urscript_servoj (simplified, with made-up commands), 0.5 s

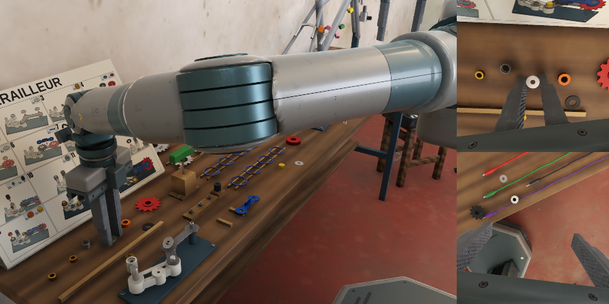R joints 108 95 -79 130 -72 113 -107, 327 -500 1009, 0 0 -100, -56 -83 0, 128. L joints 106 70 -123 90 96 -72 28, 557 570 792, 0 0 -100, 18 -98 0, 21. Torso joints 609. Base. Camera -7 1002 1323, 49 -74 -46, -83 -55 0
right: servoj([1.8926, 1.6517, -1.3860, 2.2689, -1.2510, 1.9644, -1.8623])
right: rq_move(0)
left: servoj([1.8450, 1.2278, -2.1451, 1.5687, 1.6672, -1.2560, 0.4846])
left: rq_move(212)
set_torso([0.609])
set_base([0.000, 0.000, 0.0000])

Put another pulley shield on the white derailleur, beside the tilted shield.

right: servoj([1.8926, 1.6522, -1.3860, 2.2697, -1.2509, 1.9643, -1.8620])
left: servoj([1.8736, 1.2364, -2.1266, 1.5767, 1.6702, -1.3010, 0.4844])
left: rq_move(213)
set_base([0.000, 0.000, 0.0001])
